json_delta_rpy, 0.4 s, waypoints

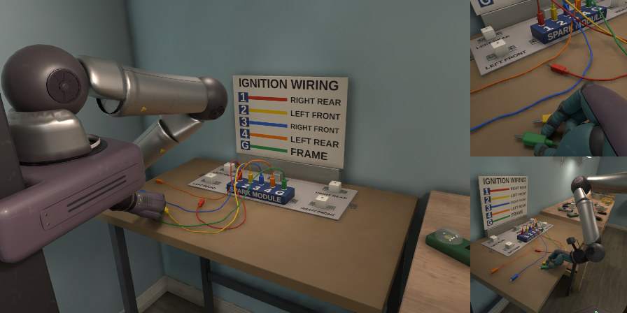R 442 167 15, 55 42 -72, 57 -82 -4, 1, tips 15 35 123, 16 58 124, 6 44 65, -10 42 57, -22 41 52. Base. Camera -294 -489 503, 84 43 -33, 44 -90 -5

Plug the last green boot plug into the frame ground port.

{"arm": {"position": {"x": 1.0, "y": -0.6, "z": 7.8}, "rotation": {"roll": 0.0, "pitch": 0.1, "yaw": 0.3}, "grip": 0.00, "thumb": {"thumb_x": 1.0, "thumb_y": 12.0, "thumb_z": -4.0}, "index": {"index_x": 1.9, "index_y": -11.2, "index_z": -4.1}, "middle": {"middle_x": 0.0, "middle_y": 1.4, "middle_z": -1.9}, "ring": {"ring_x": -0.5, "ring_y": 0.6, "ring_z": -0.8}, "little": {"little_x": 0.2, "little_y": 0.5, "little_z": -1.0}}}
